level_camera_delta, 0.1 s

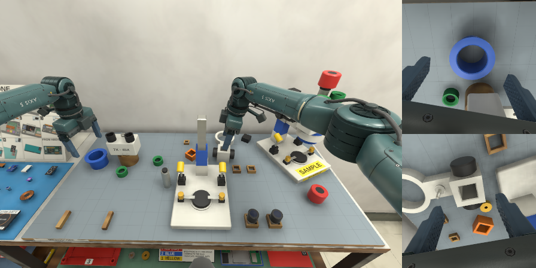R 92 418 512, -18 98 3, -13 1 -99, 68. L -402 411 479, 0 100 1, 26 -1 97, 98. Base. Head 0 38. Camera 1331, 0 61 79, 100 0 0

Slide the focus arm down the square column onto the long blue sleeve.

R500509500500501500500 L500500500500500500500 B500500500
